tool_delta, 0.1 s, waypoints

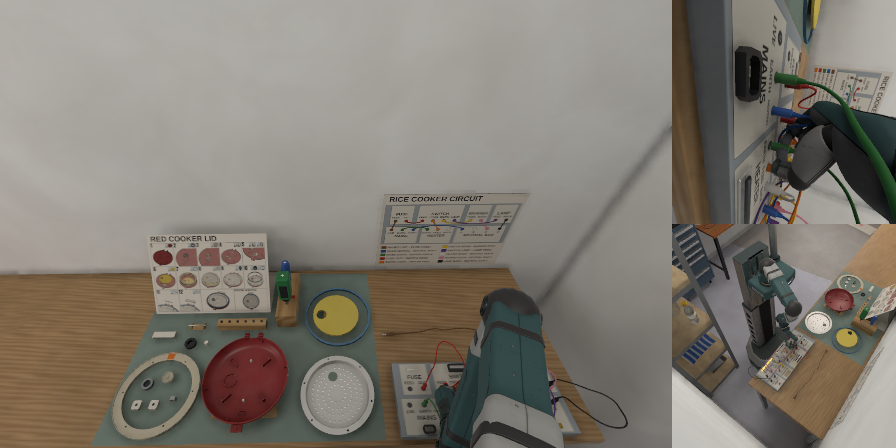R 356 971 332, 72 64 28, -35 -1 94, 0, tips 17 35 107, 18 56 109, 7 45 64. Base. Camera 1016, 0 66 75, 100 0 0

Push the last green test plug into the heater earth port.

R508499506500501499500t504521487i505480485m500500500 B500500500
